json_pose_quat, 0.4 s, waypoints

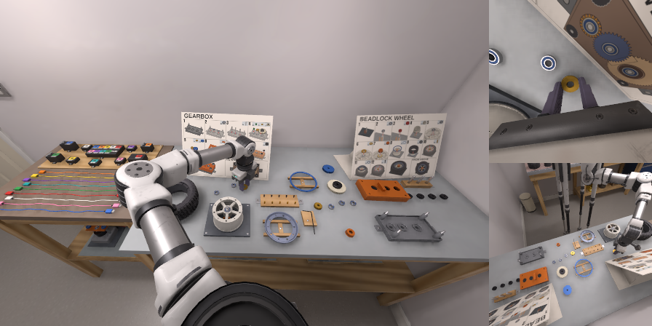R 778 0 16, 0 0 -100, 76 -65 0, 30. Base. Head 0 42. Camera 254 0 625, 74 0 -67, 0 -100 0
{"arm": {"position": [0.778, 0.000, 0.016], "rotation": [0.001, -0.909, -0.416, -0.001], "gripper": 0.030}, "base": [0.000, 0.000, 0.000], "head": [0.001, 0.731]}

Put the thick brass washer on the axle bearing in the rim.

{"arm": {"position": [0.687, 0.036, 0.109], "rotation": [0.000, -0.909, -0.416, -0.001], "gripper": 0.024}}
